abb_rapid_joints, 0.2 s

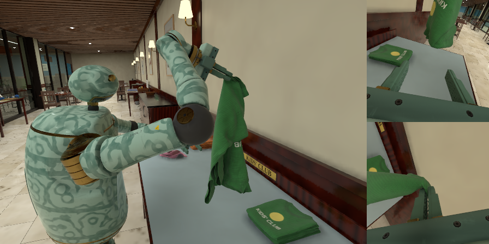R joints 117 33 -52 107 110 -138 19, 514 -173 640, 90 0 -44, 44 0 90, 4. L joints 56 59 -59 95 163 -58 -70, 508 172 256, 17 -97 -20, -99 -17 -2, 70. Torso joints 332. Base. Camera 167 -831 659, 27 93 -23, 96 -28 -3
T_ROB_R: MoveAbsJ [117.2,33.0,-52.1,107.1,110.1,-138.3,19.0], vmax, fine, tool0;
T_ROB_R: g_MoveTo 4.2;
T_ROB_L: MoveAbsJ [56.2,59.1,-58.8,95.1,163.3,-57.5,-70.5], vmax, fine, tool0;
T_ROB_L: g_MoveTo 69.6;
Set_torso [332.4];
Set_base [0.0,0.0,0.0];

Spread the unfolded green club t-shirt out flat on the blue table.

T_ROB_R: MoveAbsJ [114.7,29.6,-49.2,105.4,100.8,-136.5,14.4], vmax, fine, tool0;
T_ROB_R: g_MoveTo 6.1;
T_ROB_L: MoveAbsJ [51.7,57.7,-53.9,95.2,163.2,-58.3,-70.2], vmax, fine, tool0;
Set_torso [333.3];
Set_base [-0.1,0.0,0.0];
